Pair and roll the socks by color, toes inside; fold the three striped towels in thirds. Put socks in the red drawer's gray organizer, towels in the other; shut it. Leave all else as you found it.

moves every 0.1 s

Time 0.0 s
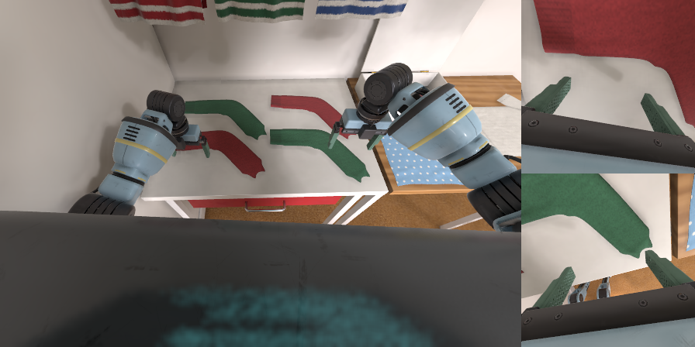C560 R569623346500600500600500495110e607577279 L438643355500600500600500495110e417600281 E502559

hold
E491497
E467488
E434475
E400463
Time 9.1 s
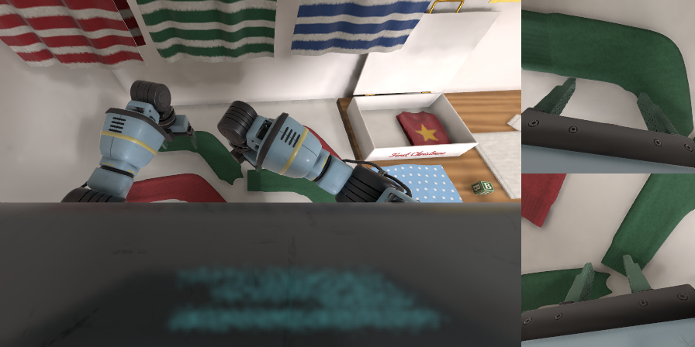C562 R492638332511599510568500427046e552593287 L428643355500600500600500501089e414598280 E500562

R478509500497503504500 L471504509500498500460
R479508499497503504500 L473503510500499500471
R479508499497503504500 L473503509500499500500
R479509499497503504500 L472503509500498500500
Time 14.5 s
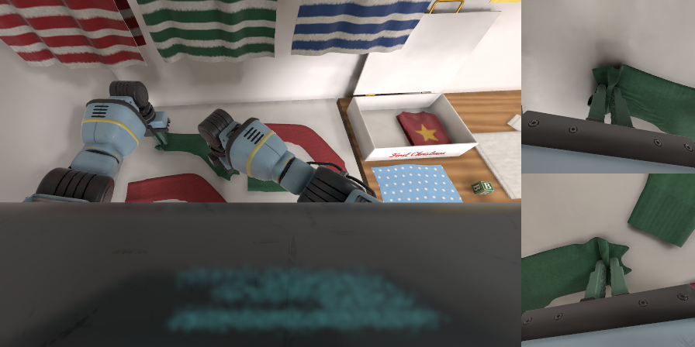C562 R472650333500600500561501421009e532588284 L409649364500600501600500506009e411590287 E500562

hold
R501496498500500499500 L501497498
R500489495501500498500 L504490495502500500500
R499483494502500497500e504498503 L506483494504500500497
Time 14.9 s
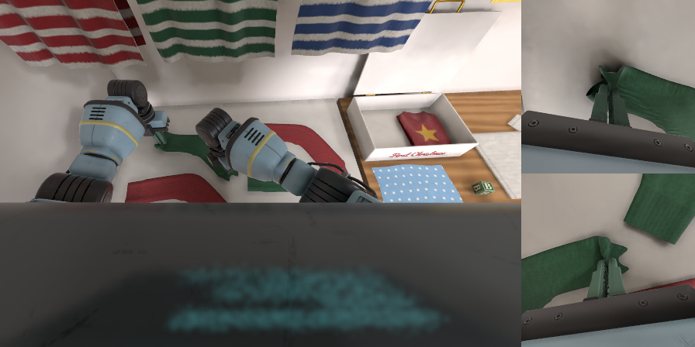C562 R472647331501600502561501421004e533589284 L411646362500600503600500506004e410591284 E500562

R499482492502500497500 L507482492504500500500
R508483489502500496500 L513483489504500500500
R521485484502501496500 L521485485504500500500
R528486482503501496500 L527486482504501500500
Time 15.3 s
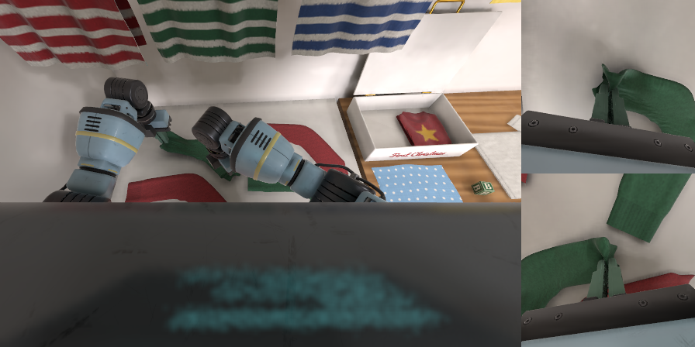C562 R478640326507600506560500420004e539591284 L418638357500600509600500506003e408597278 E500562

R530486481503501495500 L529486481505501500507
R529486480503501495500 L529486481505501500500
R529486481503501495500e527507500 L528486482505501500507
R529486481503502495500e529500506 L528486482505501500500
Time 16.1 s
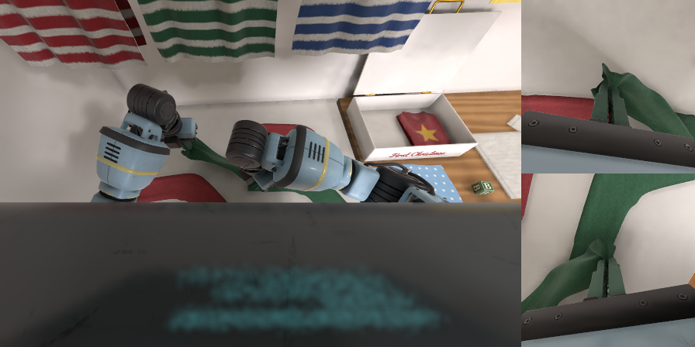C562 R504630312517598513558501419004e566593287 L444628343500598521600500502004e414607268 E500562

R539499498500501499500e543481509 L540499500501501500500
R538499498e542479508 L539498499
R538499498500501499500e541477506 L539499498501501500500
R539499498e540474504 L539499499
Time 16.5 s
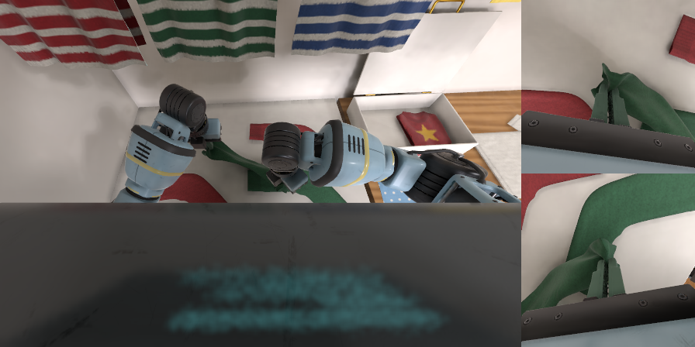C562 R521629311518597514557501418004e585584290 L461628343500597523600500501004e424607271 E500562

R539498498e539476499 L539498499501500500500
R539499498500501499500e537484492 L539499498501500500500
R539499498e535490487 L539499498501501500500
R538498498e534491484 L539498499501501500500
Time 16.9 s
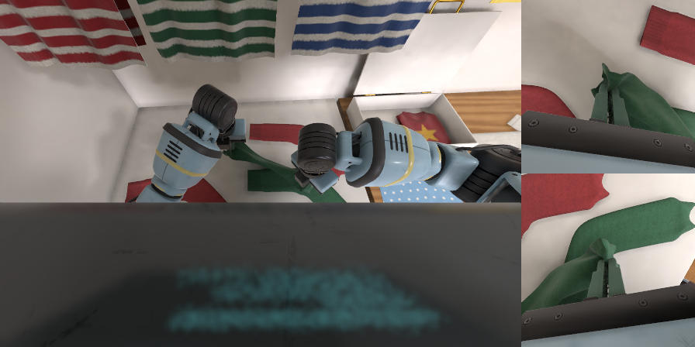C562 R538629310519597514557501418004e601576287 L478627342500597524600500501004e434607273 E500562

R539499498500501499500e533490483 L539499499
R539499498 L539498499501501500500
R538499498500500499500 L539499498
R538498498500500499500 L539498499
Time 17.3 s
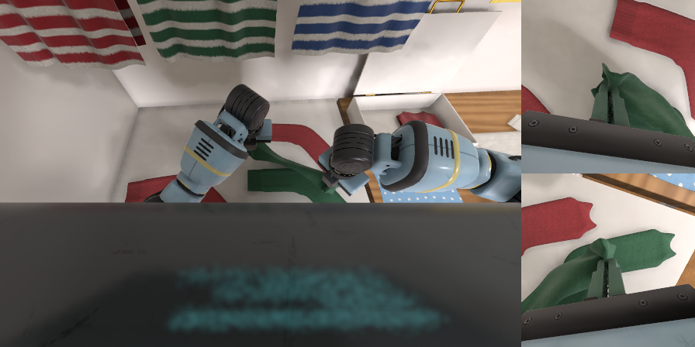C562 R554628309520597514556500417004e615572279 L494627341500597524600500500004e446604275 E500562

R538499498500501499500 L539499498501500500500
R539499498501501499500 L539498499502501500500
R538499498e526483475 L538499498
R527499499 L527499499
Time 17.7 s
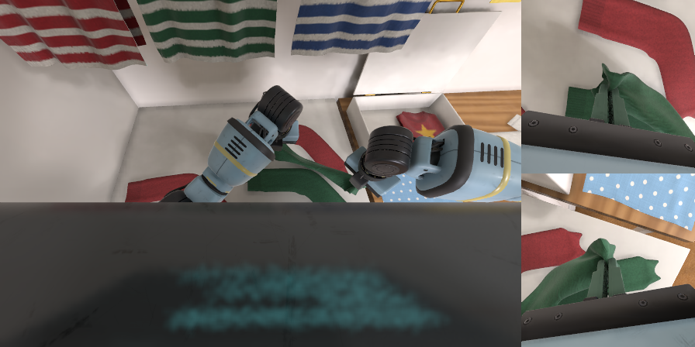C562 R569628308521597515555500417004e627566268 L509626341500597526600500499004e458601277 E500562

R511499499 L512499500
hold
hold
R500500501
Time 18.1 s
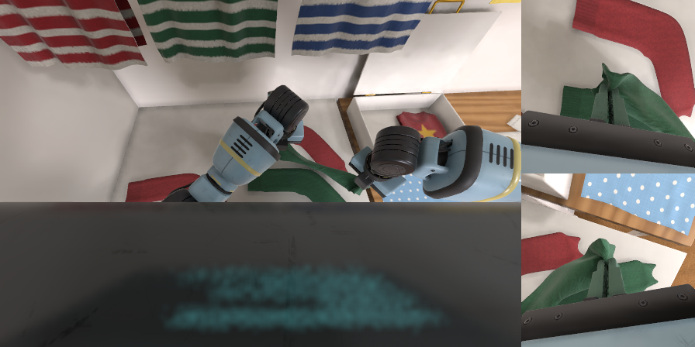C562 R572628308521597515555500417004e629565266 L512626341500597526600500499004e460600277 E500562

hold
hold
hold
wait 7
R499507498499500501500 L499507497499500500500
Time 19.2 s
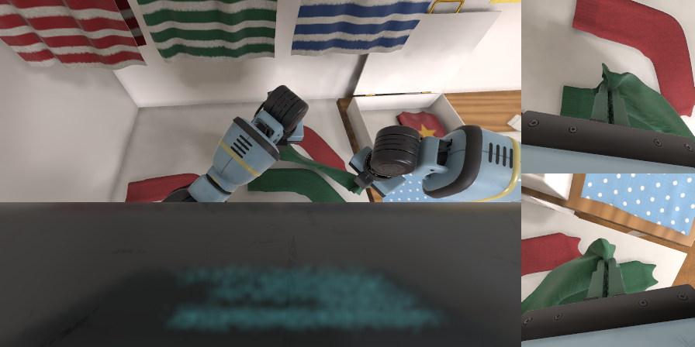C562 R572628308521597515555500417004e629565266 L512626341500597526600500499004e460600277 E500562

R497513496498500502500 L498513495497500500500
R497516494498500503500 L497516494496500500500
R497516495498500504500 L497515495496500500500
R497516495498500504500 L498516495496500500500
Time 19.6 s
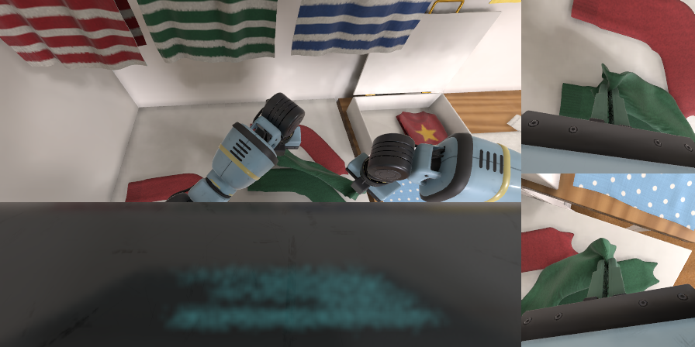C562 R571634306517598512555500417004e629567265 L511632339500598521600500499004e459601275 E500562

R496515494498500503500 L498516494496500500500
R495515491497500503500 L496515490495500500500e494505497
R492515488497500504500 L493515487494500500500
R491515486497500505500 L492515485494500500500
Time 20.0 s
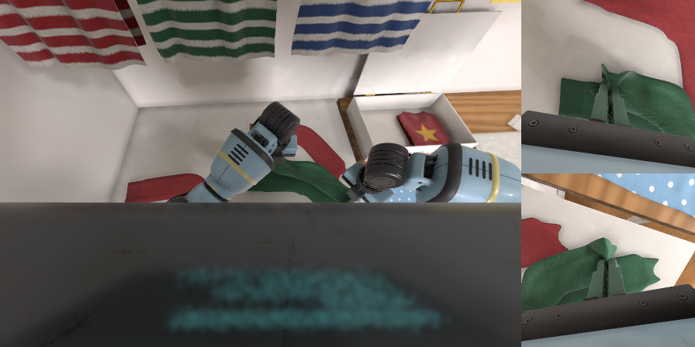C562 R569640303513599508555500417004e629569263 L510638335500599515600500499004e457603274 E500562

R491513485497500505500 L492514484494500500500
R491511484497500505500 L492511483494500500500
R489509483497500505500 L491509482494500500500
R489508481496500505500e501501497 L490508481494500500500
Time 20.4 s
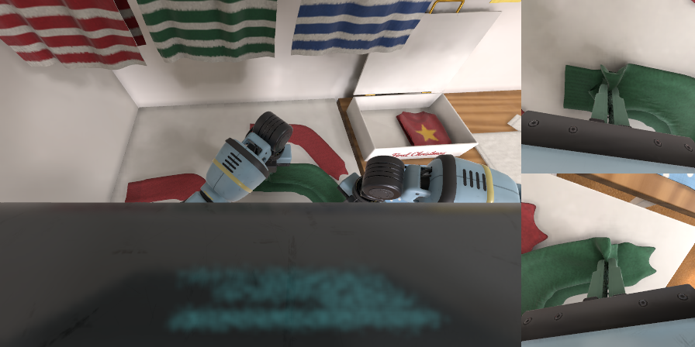C562 R564645296505600503555500417004e629572261 L506644327500600505600500499004e455607270 E500562

R490507482496500505500 L490507482495500500500
R494504489 L494504489497500500500
hold
hold
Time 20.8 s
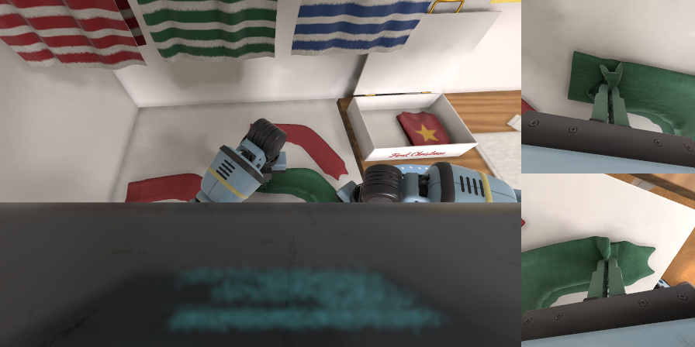C562 R561647291500600500555500417004e629572260 L503646323500600500600500499004e453609267 E500562

hold
hold
R498501497 L500500498
R496502494 L500501496
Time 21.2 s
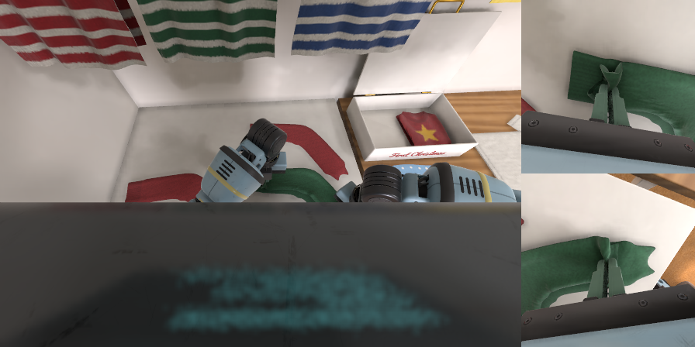C562 R560648290500600500555500417004e629572260 L503646322500600500600500499004e453609267 E500562

R496502493 L500502495
R496502494 L500501495
R497501496
hold
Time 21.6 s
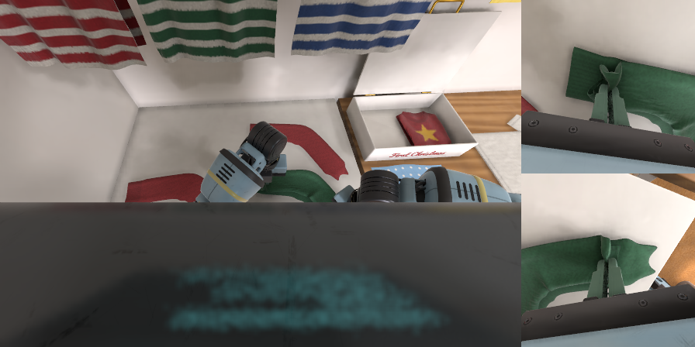C562 R559648288500600500555500417004e629573260 L503646320500600500600500499004e452610265 E500562

R500500499
hold
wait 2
R502500497500500500540 L497500500500500500540
R504500495500500500540 L494500500500500500540
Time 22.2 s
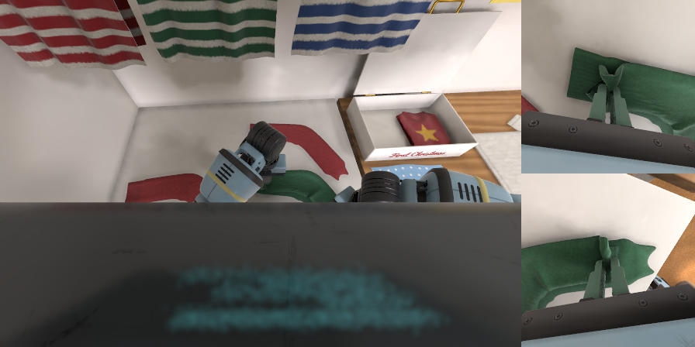C562 R559648287500600500555500417010e629573259 L502646321500600500600500499008e452610265 E500562

R504501494500500500535 L492501500500500500538
R504501494 L492500500
R504500494 L492500500
R504499494 L493500500
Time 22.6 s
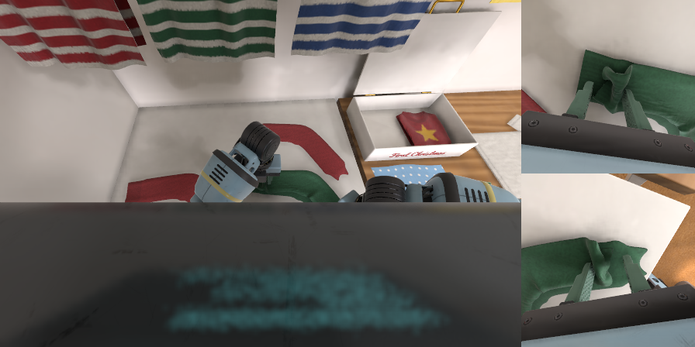C562 R561648285500600500555500417045e630572257 L499646321500600500600500499046e450611265 E500562

R503500496
L498500500
hold
L500500500
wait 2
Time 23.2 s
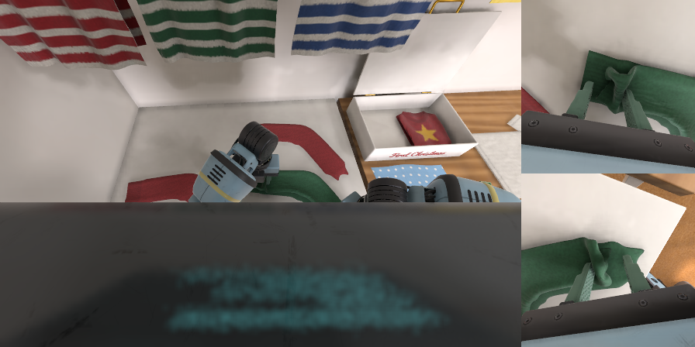C562 R562648284500600500555500417045e631572256 L498646320500600500600500499046e449611264 E500562

R500489500 L500489501502500500500
R500478500 L499478501504500500500
R500473500 L499473502506500500500
R500475499 L499476501506500500500
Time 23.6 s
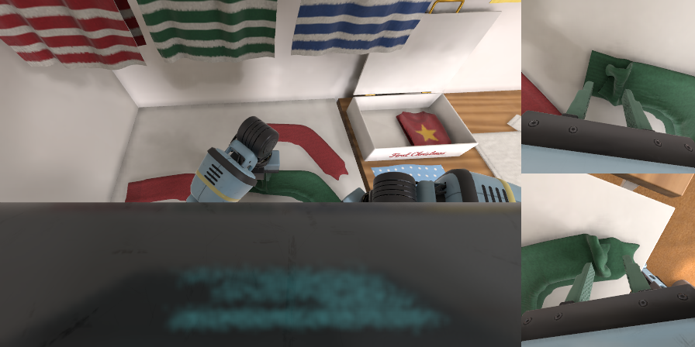C562 R562641284500600500555500417045e632569256 L498639321500600506600500499046e448611265 E500562

R500484499 L499485501
hold
hold
hold
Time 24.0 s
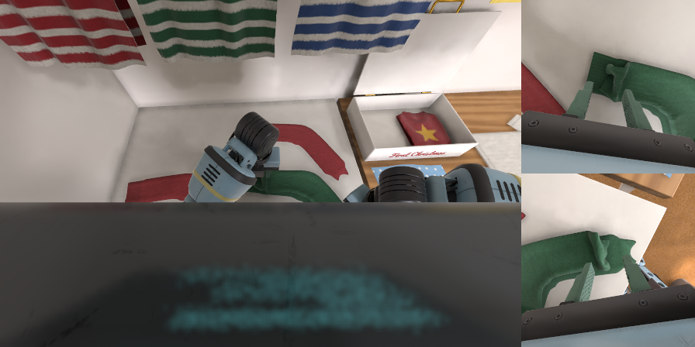C562 R562637283500600500555500417045e633568256 L497635321500600509600500499046e448611265 E500562

R500501516500501500500 L500502517502500500500
R501502532e493500514 L501503534505501500500
R501503539500502500500e491500517 L501504543506502500500
R500503539e490501517 L500504542506502500500
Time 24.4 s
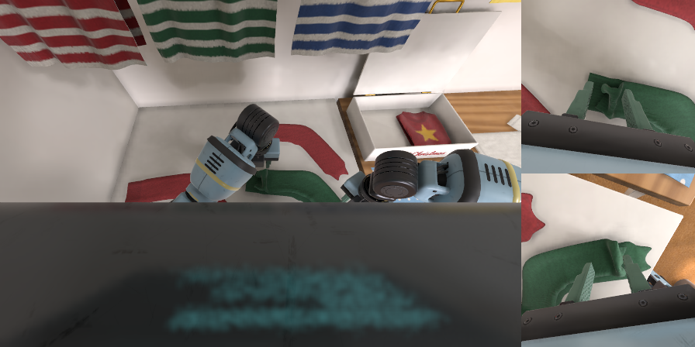C562 R562637294500600500554500416045e631568261 L498636333500599514600500498046e449607271 E500562

R500503538500501500500 L500504541506502499500
R500502537500502500500 L500504541506502499500
R501503537 L500504541507502500500
R501504537501502500500 L500504541506501500500
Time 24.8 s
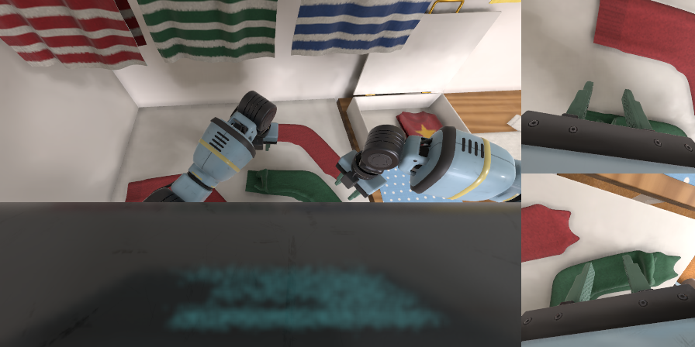C562 R562639308500600500552499415045e626569268 L498638348501598521600500495046e451600279 E500562

R500506535 L501507537505501500500
R500510531500500501500 L501509533
R500512530 L500510530502500500500
R500512530e486503515 L500509530502500499500
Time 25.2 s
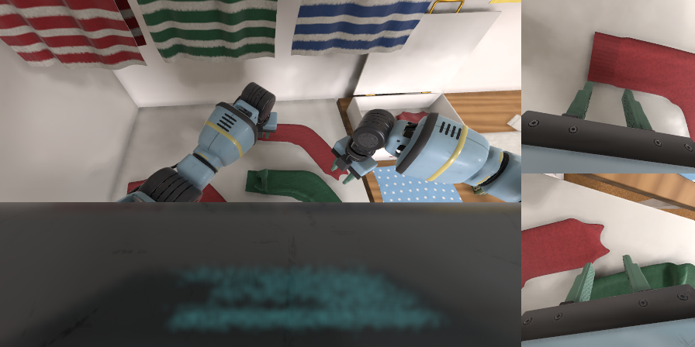C562 R563643325500600499551500414045e620572274 L498642366501596527600500494046e455592287 E500562

R500511527 L500510528
R501510525 L500509526502500500500
R500507519 L501505519
R500503509
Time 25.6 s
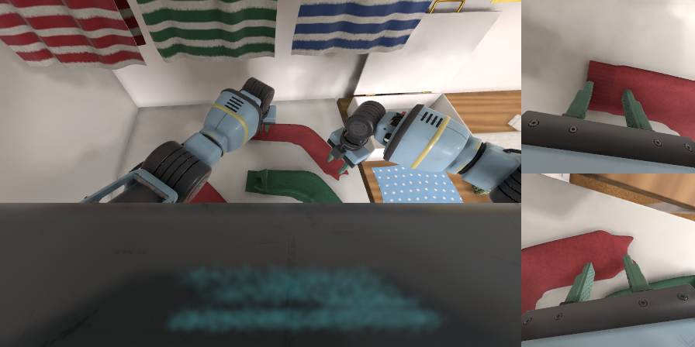C562 R563647335500600500551500414045e614573279 L499645376502596529600500494046e462579293 E500562

L500501501
hold
hold
hold
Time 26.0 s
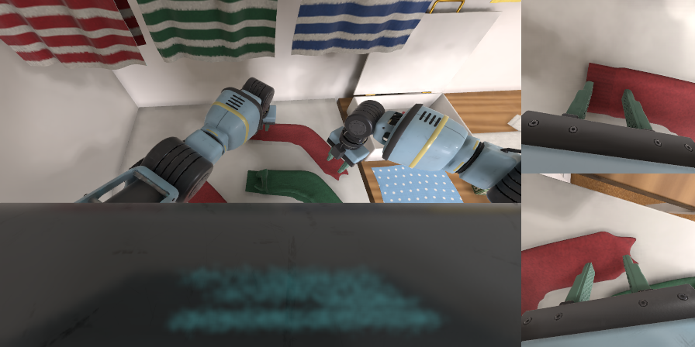C562 R563647335500600500551500414045e614573280 L499645377502596529600500494046e462579294 E500562

R500504500 L500503501
R500507500 L500506502
R500509499 L500507502
R500508500 L500507502
